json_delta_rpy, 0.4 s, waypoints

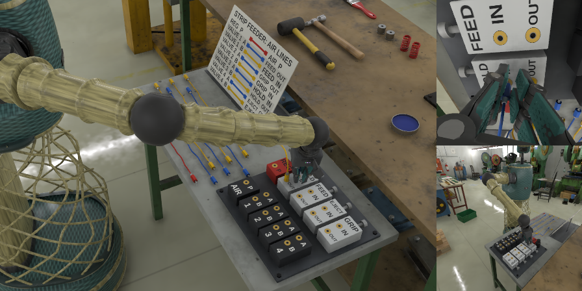R 872 -371 828, 2 28 -96, -100 9 0, 14. Base. Camera 431 -1490 2052, 12 72 -69, 99 -16 0

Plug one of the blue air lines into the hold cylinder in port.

{"arm": {"position": {"x": -0.8, "y": -0.4, "z": -12.6}, "rotation": {"roll": -0.1, "pitch": 0.2, "yaw": 0.0}, "grip": 0.00}}
